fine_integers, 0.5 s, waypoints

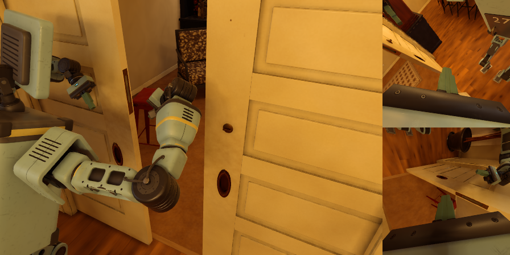R 381 -361 1193, 18 72 -67, -21 70 69, 0. L 396 -34 1147, -27 -72 -63, -48 67 -56, 0. Camera -305 -882 1676, 75 39 -54, 46 -89 -1
38075,-36104,119254,-1795,26581,11229,0,39626,-3436,114663,4927,-24421,9987,0

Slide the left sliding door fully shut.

43082,-40016,112684,4192,24000,15639,0,41206,-4370,104955,9236,-19121,14006,46
